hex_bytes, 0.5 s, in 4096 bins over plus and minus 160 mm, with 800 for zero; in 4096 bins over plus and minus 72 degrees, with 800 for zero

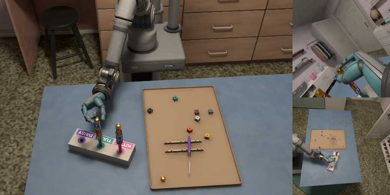R -155 834 720, 40 4 -91, -91 -1 -40, 11, tips 13 23 104, 13 56 105, 5 37 62. Base. Camera 1852, 0 71 70, 100 0 0

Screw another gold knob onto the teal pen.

7E38237FABFF7FC7D8DD8800800800800800800800800800800800800
